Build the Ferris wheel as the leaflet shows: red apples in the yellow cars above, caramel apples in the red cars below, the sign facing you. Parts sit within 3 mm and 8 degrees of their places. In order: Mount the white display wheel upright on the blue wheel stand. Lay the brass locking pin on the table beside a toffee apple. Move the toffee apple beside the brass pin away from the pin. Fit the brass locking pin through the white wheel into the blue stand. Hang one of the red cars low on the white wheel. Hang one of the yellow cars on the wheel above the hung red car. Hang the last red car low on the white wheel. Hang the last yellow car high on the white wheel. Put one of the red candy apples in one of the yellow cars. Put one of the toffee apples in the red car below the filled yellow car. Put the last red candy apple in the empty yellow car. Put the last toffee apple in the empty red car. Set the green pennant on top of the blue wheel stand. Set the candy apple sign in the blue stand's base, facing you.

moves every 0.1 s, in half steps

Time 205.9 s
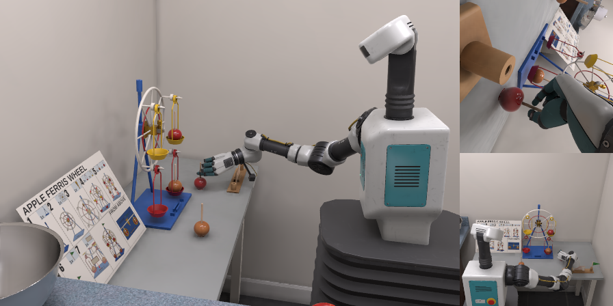C520 R479665655412535532465500406001t515535624i516559625m507544575r490540566l478539559e591630614

Rt500504500i501495500
Rt499504500i500495500
Ri500495500
Rt500503499i500496499m500500499
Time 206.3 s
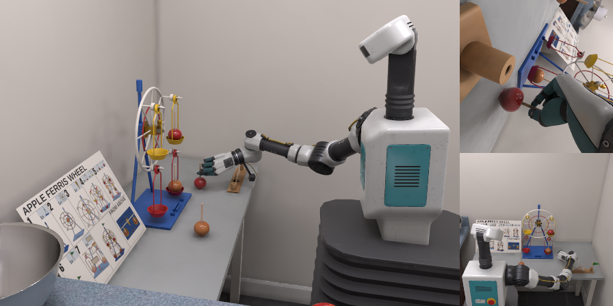C520 R479665655412534532465500406000t515537625i516555626m507544575r490540566l478539559e591630614

Rt501506498i501494497m500500497r500500497l501500498
Ri501495497
Rt501509498i501493498m500500497r500500497l501500497
Rm500500497r500500497
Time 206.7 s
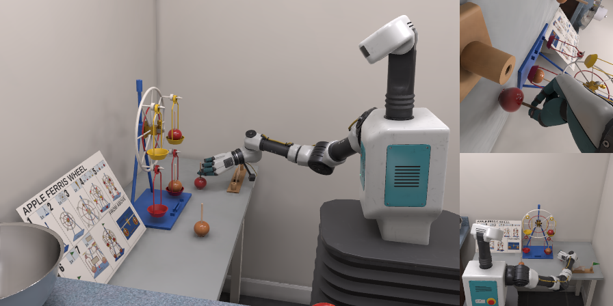C520 R479665655412534532465500406000t515539625i516555626m507544571r490540563l479539557e591630614

Ri501492498m500500497l500500498
hold
R502496498m500500497r500501498l500501498
hold
